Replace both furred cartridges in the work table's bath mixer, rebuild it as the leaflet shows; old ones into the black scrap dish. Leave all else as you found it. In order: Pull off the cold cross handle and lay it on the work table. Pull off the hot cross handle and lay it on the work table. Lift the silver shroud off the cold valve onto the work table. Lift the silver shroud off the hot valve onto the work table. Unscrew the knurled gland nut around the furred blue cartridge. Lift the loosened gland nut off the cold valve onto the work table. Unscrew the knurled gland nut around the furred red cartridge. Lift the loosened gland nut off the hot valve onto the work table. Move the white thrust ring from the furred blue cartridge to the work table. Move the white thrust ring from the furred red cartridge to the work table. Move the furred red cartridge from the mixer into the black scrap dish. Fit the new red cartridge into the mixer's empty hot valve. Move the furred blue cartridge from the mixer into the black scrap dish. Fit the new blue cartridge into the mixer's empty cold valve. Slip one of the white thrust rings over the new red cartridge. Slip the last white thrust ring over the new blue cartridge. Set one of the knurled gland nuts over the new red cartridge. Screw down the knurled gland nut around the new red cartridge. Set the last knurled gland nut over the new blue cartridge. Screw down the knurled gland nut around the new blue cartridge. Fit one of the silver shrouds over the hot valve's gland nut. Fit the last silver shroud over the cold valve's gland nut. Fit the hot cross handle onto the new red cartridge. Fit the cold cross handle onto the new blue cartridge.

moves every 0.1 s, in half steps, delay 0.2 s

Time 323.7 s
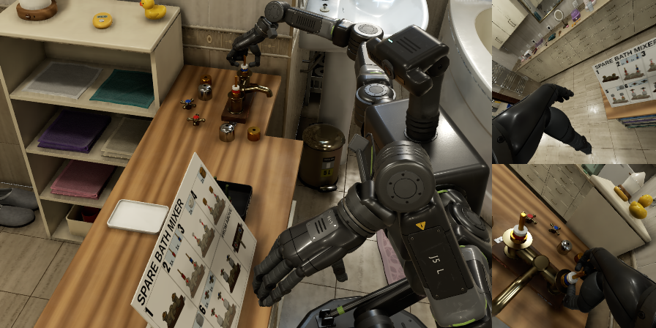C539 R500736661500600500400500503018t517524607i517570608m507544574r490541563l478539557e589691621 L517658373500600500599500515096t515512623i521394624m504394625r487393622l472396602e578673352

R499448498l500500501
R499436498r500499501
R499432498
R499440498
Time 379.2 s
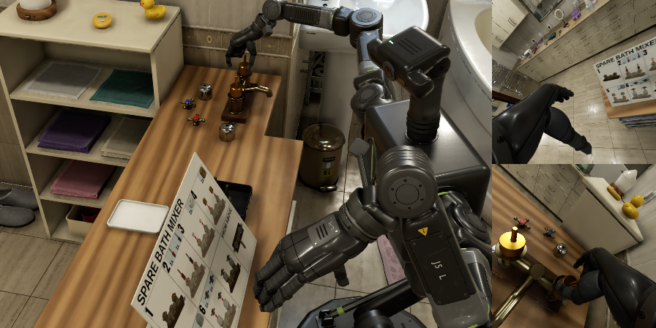C539 R497733661499600499401499511032t539517622i515585625m506544574r490540566l479539559e587680619 L517658372500600500599500515096t515512623i521394624m504394625r487393622l472396602e579673352

R491504496t466505503
R507504489t464510502
R510504485t465513501
R504504484t468513500
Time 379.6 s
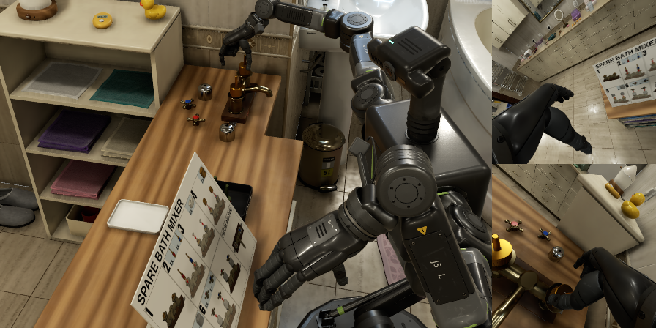C539 R492733661500600499401500513051t536499622i515585625m506544574r490540566l479539559e581683620 L517658372500600500599500515096t515512623i521394624m504394625r487393622l472396602e578673352

R493504484t471512499
R483504482t474512498
R488504479t477513497
R504504479t482516497
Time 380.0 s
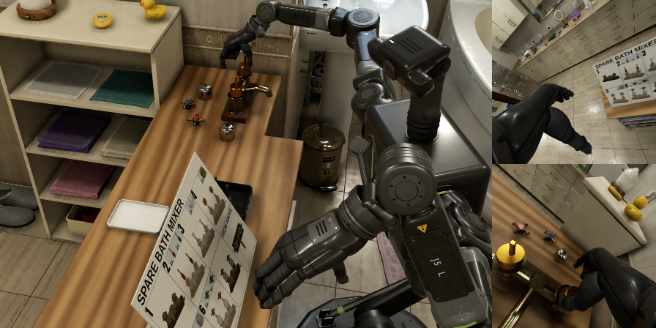C539 R493733656500600499401500514046t516503624i515585625m506544574r490540566l479539559e585680620 L517658373500600500599500515096t515512623i521394624m504394625r487393622l472396602e578673352

R533502508t488517498
R551500547t491515498
R524500579t494508499
R477500583t494505499
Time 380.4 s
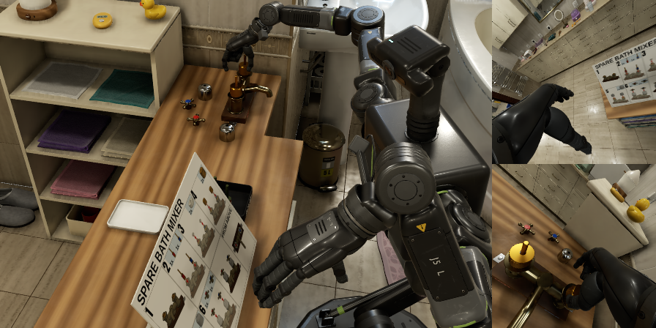C539 R496733654500600499401500513035t508515624i515585625m506544574r490540566l479539559e588678619 L517658373500600500599500515096t515512623i521394624m504394625r487393622l472396602e578673352

R458504543t507497501
R465500495t512491502
R489494469t513491502
R509494464
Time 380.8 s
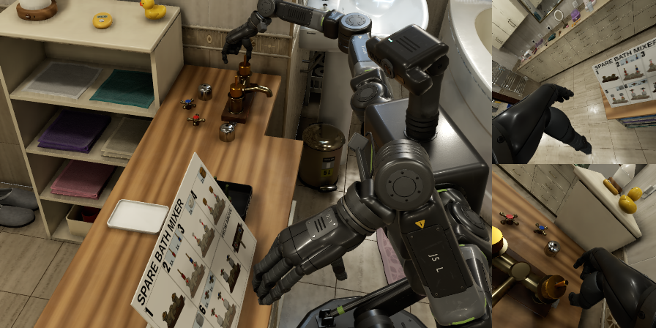C539 R493734667500600499401500512033t504516623i515585625m506544574r490540566l479539559e580684621 L516658374500600500599500515096t515512623i521394624m504394625r487393622l472396602e578673352

R511496463t508496501
R502498457t513491501
R491498454t516488501
R483496452t522486502
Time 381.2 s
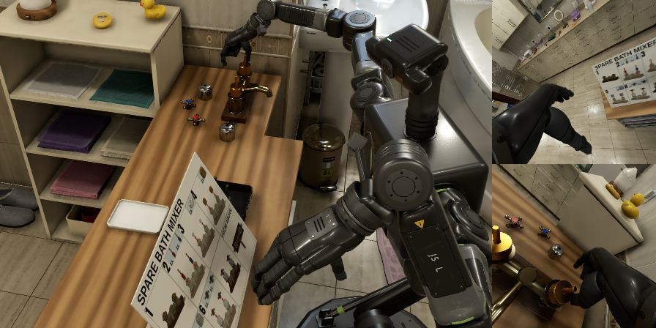C539 R493734663499600501401499511031t499518622i515585625m506544574r490540566l479539559e583682620 L516657374500600500599500515096t515512623i521394624m504394625r487393622l472396602e579673352

R496494446497492499500t528485503
R521490446497482499500t535487504
R539492475496478498500t540489505
R541494518497478499500t537499503
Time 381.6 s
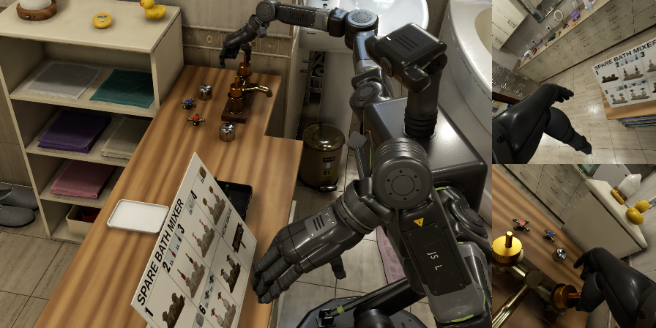C539 R493733658499600502400499505040t487510619i515585625m506544574r490540566l479539559e585681620 L516657374500600500599500515096t515512623i521394624m504394625r487393622l472396602e579673352

R528498539500486500500t504506500
R511504522t491506501
Rt489505501
R502496499500500500500t493503500
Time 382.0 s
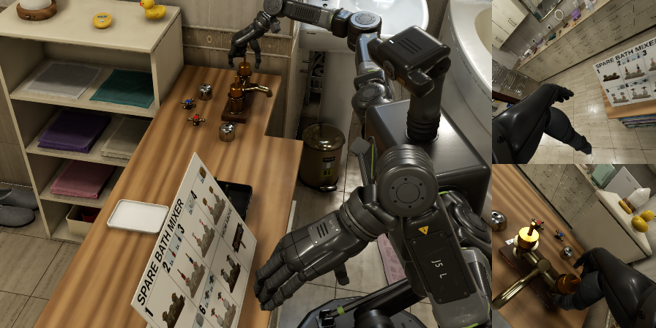C539 R500732659500600501400500491046t525504624i515585625m506544575r490540566l479539559e586682620 L517658373500600500599500515096t515512623i521394624m504394625r487393622l472396602e579673352

hold
hold
Rt499501500i500497500
Rt499505500i500495500
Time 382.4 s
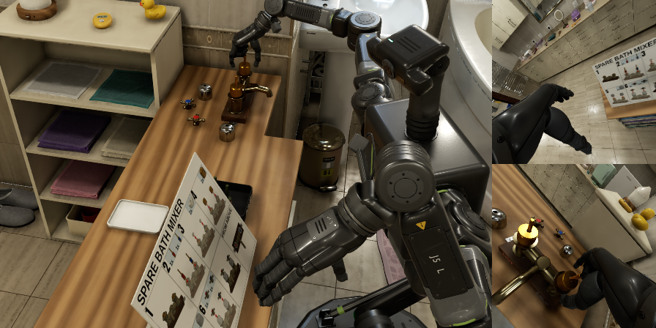C539 R500732660500600500400500491041t516508624i515585625m506544574r490540566l479539559e587682620 L517658373500600500599500515096t515512623i521394624m504394625r487393622l472396602e579673352

Ri500495500
Rt500504500i500495500
Rt500504500i500495500
Ri500495500
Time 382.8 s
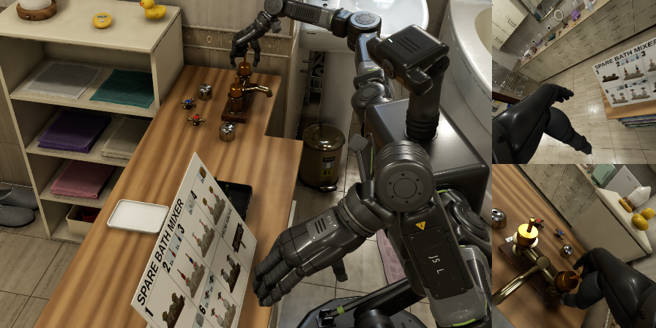C539 R500732660500600500400500491035t515512624i515580625m506544574r490540566l479539559e587682620 L517658373500600500599500515096t515512623i521394624m504394625r487393622l472396602e579673352

Rt500504500i500495500
R499498498t500504500i500495500
Rt500504500i500495500
Rt500504500i500495500
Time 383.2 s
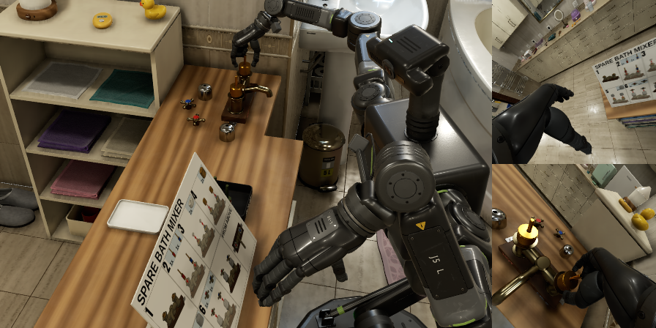C539 R500732660500600500400500491027t515517624i515574625m506544574r490540566l479539559e587682620 L517658373500600500599500515096t515512623i521394624m504394625r487393622l472396602e578673352

Rt500504500i500495500
Rt500502500i500497500
Rt501510498i502490497m500500498r500500498l500500498
Rt502518496i503483495m500500497r500500497
R501498497500502500500t502521495i503480494m500500497l501500497
R501496497500514500500t502522495i503478494m500500497r500500497
